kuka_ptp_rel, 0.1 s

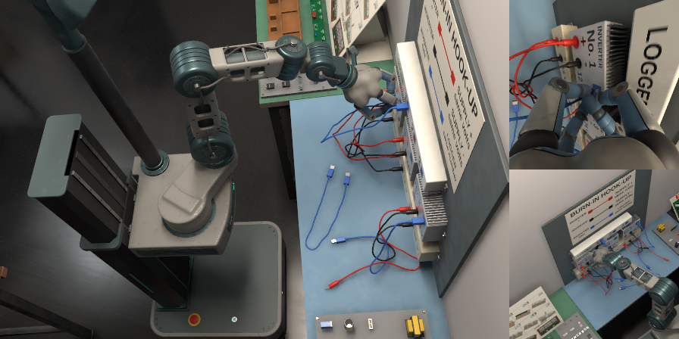R joints -58 43 -2 114 8 25 52, 626 215 256, 68 4 -73, 53 -71 46, 0, tips 0 -20 154, 2 0 147, 0 -13 133, -18 0 154. Torso joints 528. Base. Camera 469 -579 1377, -15 48 -87, 99 3 -16

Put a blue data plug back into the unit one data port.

PTP_REL {A1 -0.29, A2 0.25, A3 -0.26, A4 1.07, A5 0.20, A6 -2.01, A7 -0.04}
